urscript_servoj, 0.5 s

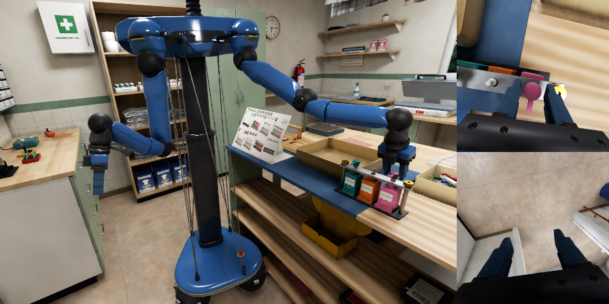R joints 46 -3 134 0 -112 34, 326 -471 181, 22 -23 -95, 96 20 18, 69. L joints 23 56 34 -19 -86 -101, 654 535 156, -7 33 -94, 98 20 0, 40. Torso joints 796. Base. Camera 1126 -267 555, -88 31 -36, 35 93 -5
servoj([0.8036, -0.0526, 2.3322, -0.0019, -1.9520, 0.5883]) # right
rq_move(69) # right
servoj([0.3955, 0.9715, 0.5967, -0.3395, -1.5018, -1.7575]) # left
rq_move(148) # left
set_torso([0.796])
set_base([0.000, 0.000, 0.0000])

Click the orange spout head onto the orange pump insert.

servoj([0.8049, -0.0528, 2.3324, -0.0011, -1.9519, 0.5875]) # right
servoj([0.3910, 0.9301, 0.7431, -0.3282, -1.5853, -1.7902]) # left
